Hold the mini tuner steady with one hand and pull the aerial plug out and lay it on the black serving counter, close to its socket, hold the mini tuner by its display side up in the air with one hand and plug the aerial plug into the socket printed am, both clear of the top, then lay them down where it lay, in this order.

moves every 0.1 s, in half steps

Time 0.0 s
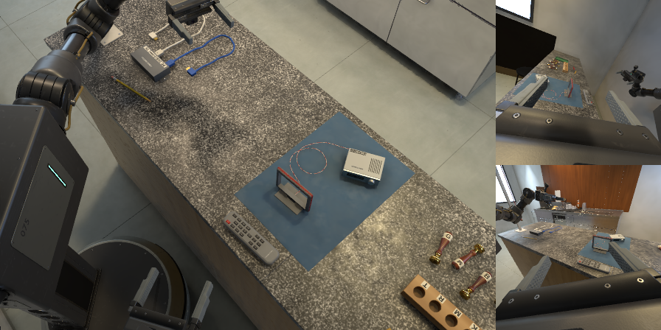C560 R457716310532514594593479471110e408752214 L469699456557507418419488443110e376729500

hold
L522514487500494500500
L555534469500482500500
L583552455500474500500
L593558449500470500500
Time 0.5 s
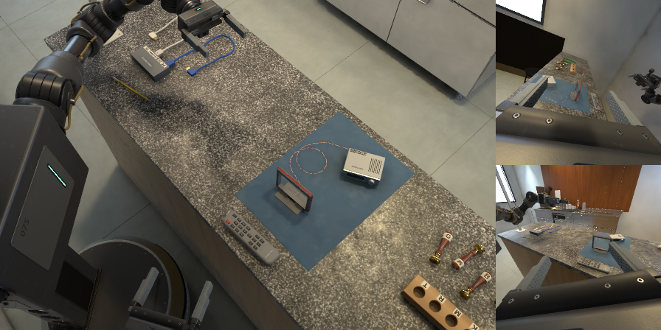C560 R457716310532514594593479471110e408752214 L480706450566507425426488434110e377732499

L595560450500470500500
L593558449500470500500
L593558449502470500500
L591558449503472503500
L591558451504476507500e580520479
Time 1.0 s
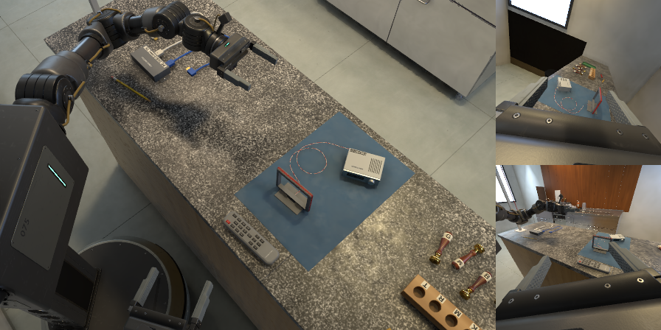C560 R457716310532514594593479471110e408752214 L502720437581509442443488419110e388734498

L591558451505478512500e593534466
L591556449509480515500e605540452
L590556446512484517497
L590554444516486520500
L590554446516488525495
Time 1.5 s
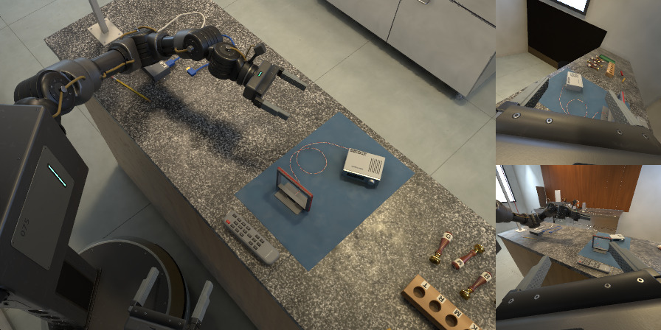C560 R457716310532514594593479471110e408752214 L524733425586525455456489411105e412741486

L590552446518490527500
L588552446519492532500
L586552445522494534500
L586550445522496534497
L586550443522498536500
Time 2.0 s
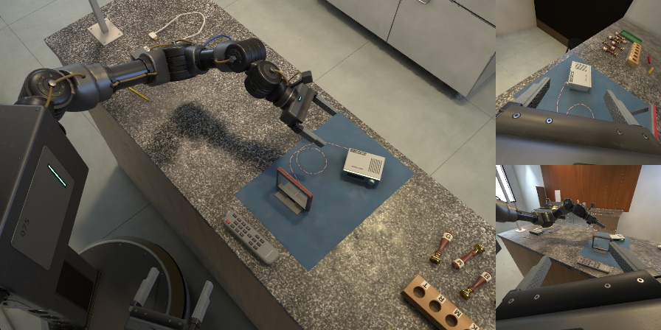C560 R457716310532514594593479471110e408752214 L543744414579550465463493407102e440737467

L586548445522498536500
L579544448522496534500
L572540452521496532500
L562536458517498529500
L545526468513498522497
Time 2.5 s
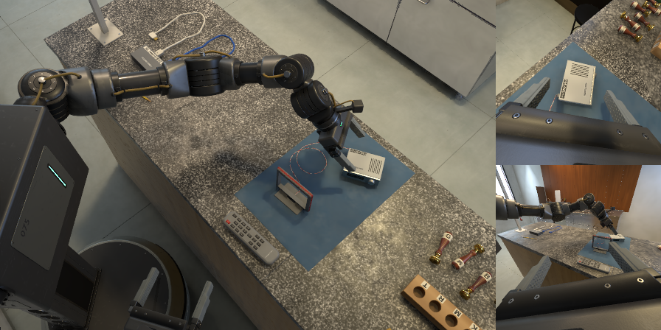C560 R457716310532514594593479471110e408752214 L563756401561576476466498406102e462719440

L528516480509498513497
L512506493
hold
hold
hold
hold
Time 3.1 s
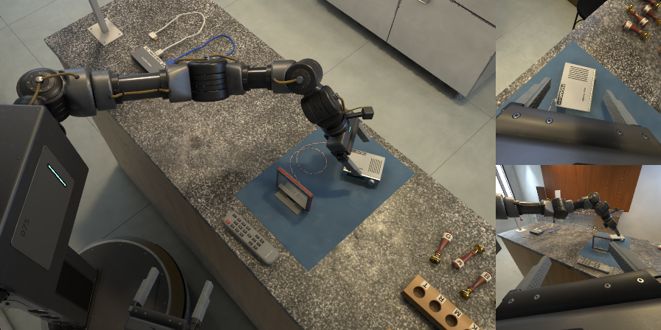C560 R457716310532514594593479471110e408752214 L565757399558579479466500406099e466713430

hold
hold
L507520498
L516542496
L520556495
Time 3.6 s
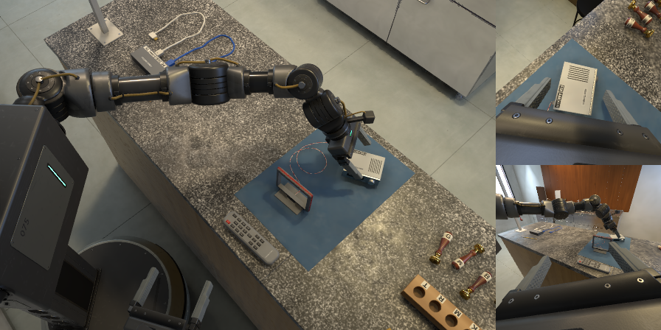C560 R457716310532514594593479471110e408752214 L566761399558579479466500406099e467713428

L520554495500500500495
L514544495
L507532498
L502516500
hold
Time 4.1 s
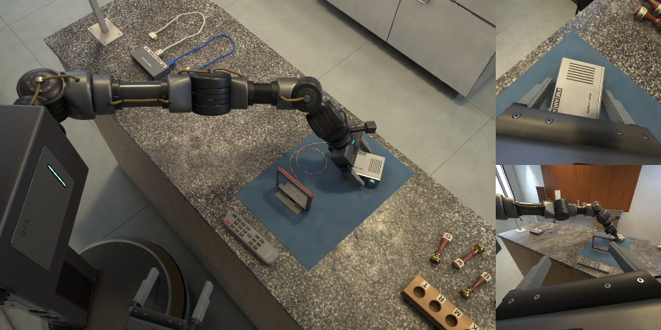C560 R457716310532514594593479471110e408752214 L569771398558579479466500406094e468714421

hold
hold
L500500500
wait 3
L500500500500500500460
L500500500500500500460
L500500500500500500460
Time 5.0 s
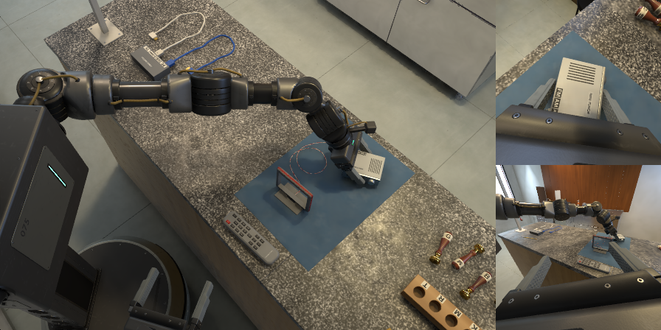C560 R457716310532514594593479471110e408752214 L569771398558579479466500406083e468714421

L500498500500500500460
L500498500500500500490
L500498500500500500490
L496482501500500500490
L491452504
L479432511500502500500
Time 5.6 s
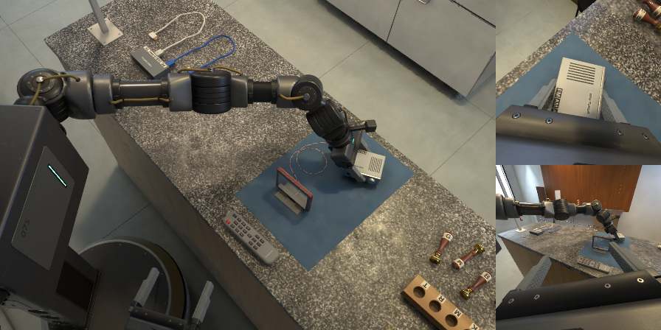C560 R458716310532514594594480471110e408752214 L569768398558579479466500406075e467714424

L460434521500504500500
R501508521500504502500 L436456531500510500500e473532590
R508524558496510507500 L417478545500514500500e460550603
R516538593493516511500 L402494554500516502500
R519542606493518513500 L397498557498518501500
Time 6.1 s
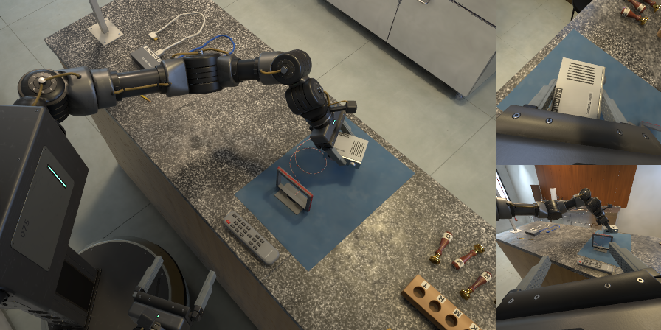C560 R459720319536517592593483466110e415754220 L554758406557579476459501409075e460721445

R517544605493518513500 L396500554498518501500e437518612
R515544603493518513500e574506593 L394498552500520500500e431494619
R516544601493518511500e568498589 L391500547500520502500e426476615
R516546601493518511500e559498593 L393502539500518502500e424470605
R516550601493518513500e553496592 L392504527500518502500e425472593
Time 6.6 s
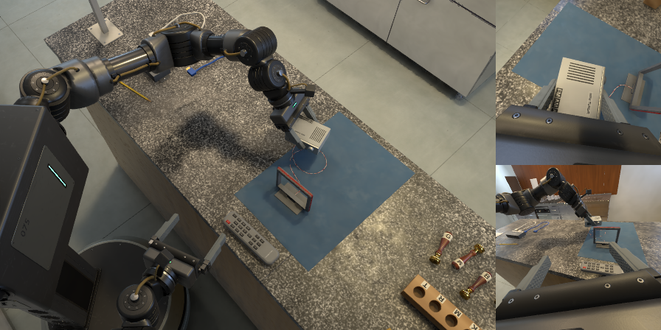C560 R463731344547526584588489454110e431757242 L529758418553579467446501416075e444721471

R516552599493518513500e543500599 L392504512500518502500e430484573
R515554595493518513500e527514606 L392504494500518502500e438496557
R515556595493518513500 L394504478498516501500
R514562594493518513500 L394506463498516501500
R514566592493518511500 L394506453500516502500
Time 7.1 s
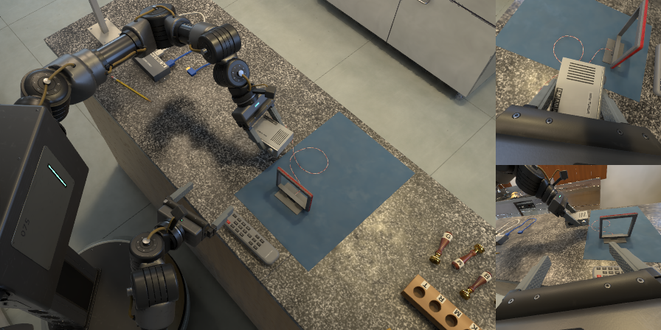C560 R467744367555535575582495442110e437761268 L503759416547579460436500423075e429719485

R513568590493516511500 L405512451500516500500
R513568588495516511500 L420524457500514500500
R514570586495516511500 L444536469
R514572584493516511500 L473546485
R514560567494514507500 L493544496
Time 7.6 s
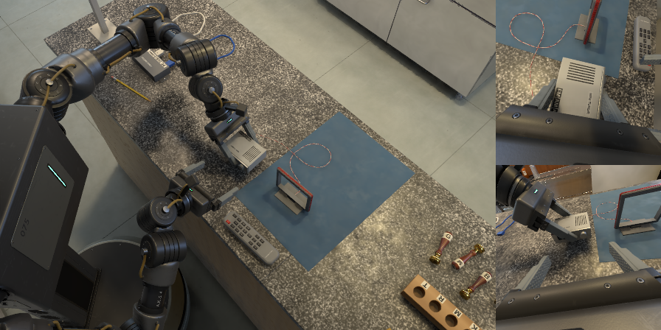C560 R470760389560545566574499433110e427772287 L487766408544579457429501429075e424722487

R512542544497510505500 L500536500
R507522522500506502500 L498522500
hold
L498500500
hold
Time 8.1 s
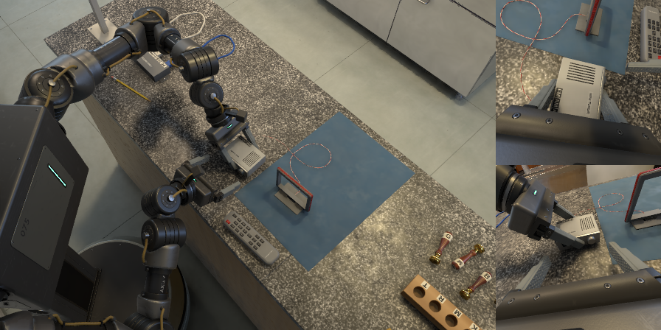C560 R472766395563547562571500429110e431768289 L487771408544579457429500429075e423725488

hold
R500500500 L500500500500500500517
hold
hold
hold
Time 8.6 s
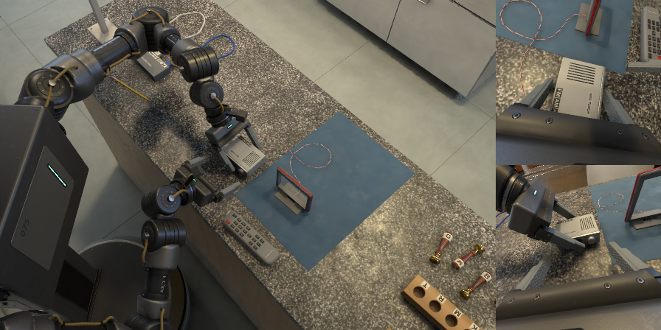C560 R472766395563547562571500429110e431768289 L487771408544579456429500429092e423725488

L500496498
L500470498
R502500500 L500442500
R514506512 L501436504501494504500
R525510525 L500450506500486508496e522460495
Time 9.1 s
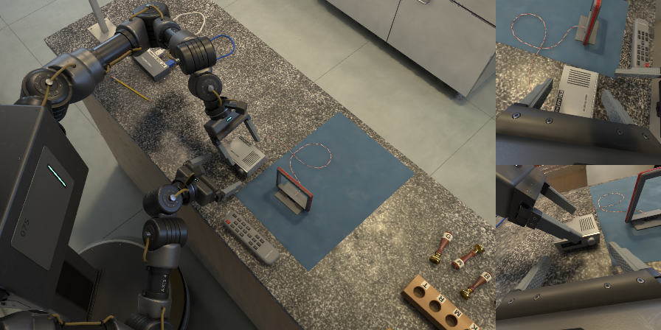C560 R473766396563547562571500429110e431768289 L487762408544579458431499428092e425721487

R533514533 L504472509500474515500e526454494
R535516533 L504488516500466516494e524450494
R533516533 L504498517500462518500e526454488
R530512530 L504500517500462518497e523452489
R526510527 L504500517501460519500e529450484
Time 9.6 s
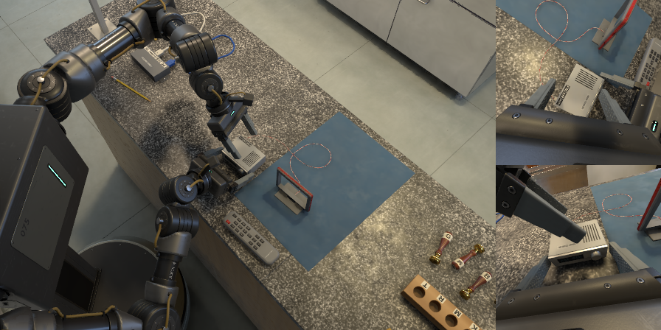C560 R481770405563547562571500429110e434764296 L488760412543585469455491411082e431710486

R520510519 L504502517501460519497e530450481
R514504512e501494511 L502500515501460519500e527450482
R505500503500500500460e499498506 L502500517501462521497e523448481
R500498500500500500460 L502500517499462520500e522448479
R498500500500500500460 L502500517499460520490e522450477
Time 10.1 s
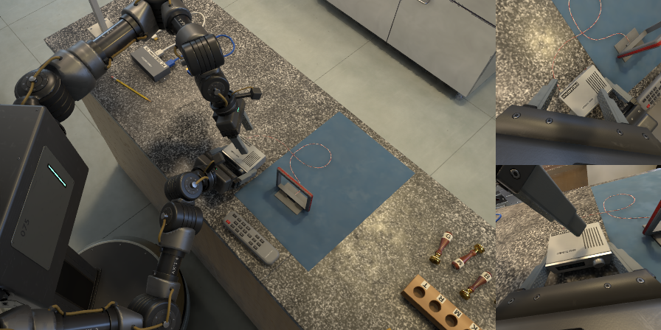C560 R484771407563547562571500429100e434763298 L489760416536592483488486402069e436698481

R498500500500500500490 L500502516501460519500e519448480
R498500500500500500490 L500502516501462519487e518448478
R498500500500500500490 L500502516501462519500e516446477
L500500515501460519487e517448475
L500500515501460519500e517452471
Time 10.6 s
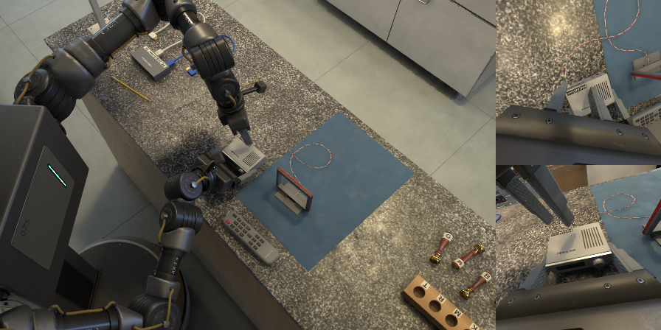C560 R484771407563547562570500429100e434763298 L489760420525597493523487403040e441685476

L500502516501462519490e516454471
L500502515500462518500e514454470
L500502515500460518500e511454472
L500502515500460518500e514464470
L498502516501462521500e515478473
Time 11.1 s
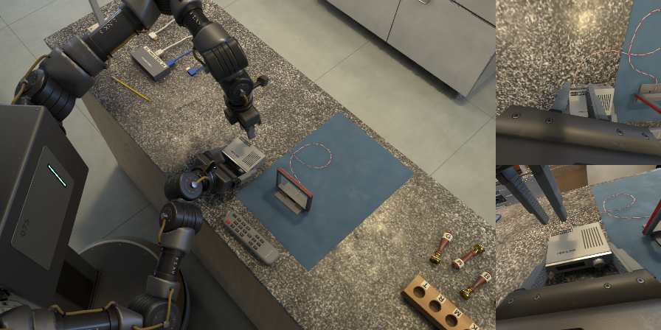C560 R484771407563547562570500429100e434762298 L489761423510599499554493416030e444675469

L499502514501462521500
L499500512500464518500
L500500508500476510500
L499500504501490504500
hold
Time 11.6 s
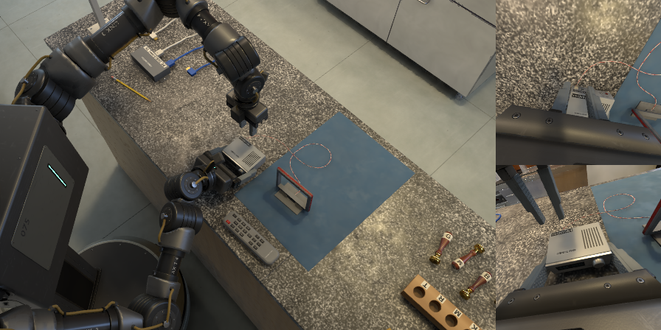C560 R484771407563547562570500429100e434763298 L489761426500600500570500429030e446674466

hold
L497516497500500500497
L495532495500500500494
L493542494
L493538494
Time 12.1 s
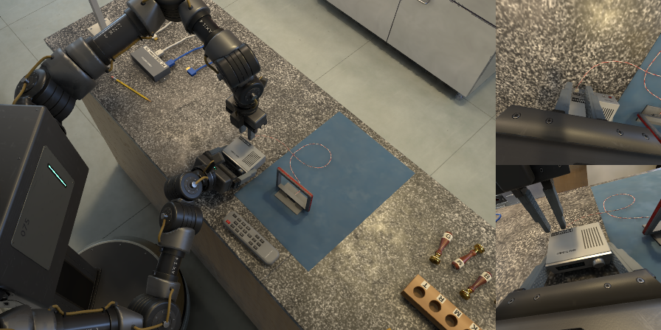C560 R484771407563547562570500429100e434763298 L488767425500600500570500429024e448677465

L493532494
L495522495500498500500
hold
L499504498
hold
hold
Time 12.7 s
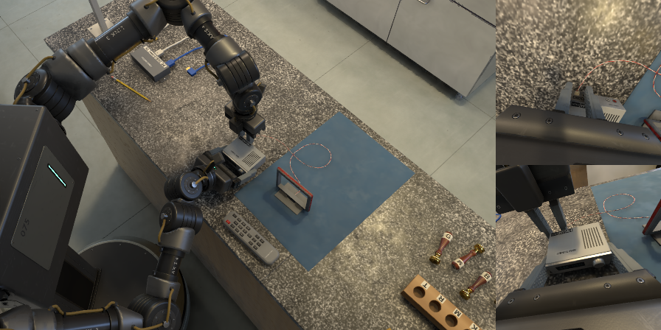C560 R484771407563547562570500429100e434763298 L487771424500600500571500430024e449680465

hold
L500498500500500500476
hold
hold
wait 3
L503500503
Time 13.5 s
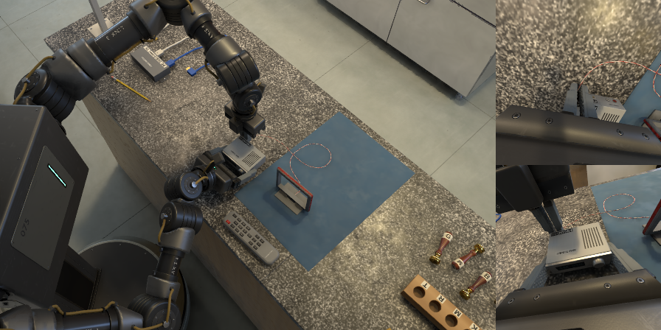C560 R484771407563547562570500429100e434763298 L487771424500600500571500430007e449680465

L508500508
L513500514
L518500519
L519500521502502499500
L520500519500506498500
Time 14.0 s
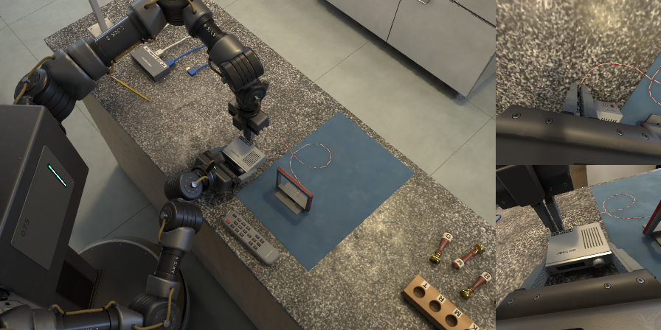C560 R484771407563547562570500429100e434762298 L489771426500600500571500429007e449680466

L515500516500512500500
L509500513500522500500
L502502509500532500500
L500502506500536500500e498492500
L500502506500536500500
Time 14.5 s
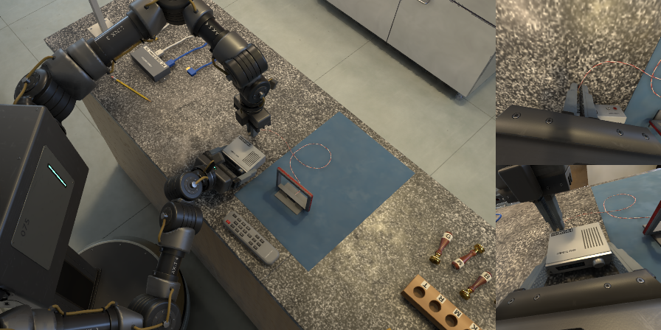C560 R483771407563547562571500429100e434763298 L492772430500600500555500417007e448680466

L500500506500538500500
L499502506500538500500
L499502506500538500500
L499502506500538500500
L499500506500538500500
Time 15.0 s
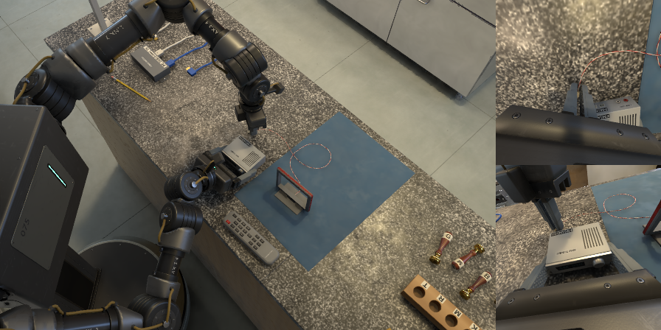C560 R483771407563547562571500429100e434763298 L492772431500600500527500404007e448679466

L499500506500536500500
L501500504500536500500
L501502504500530500500
hold
hold
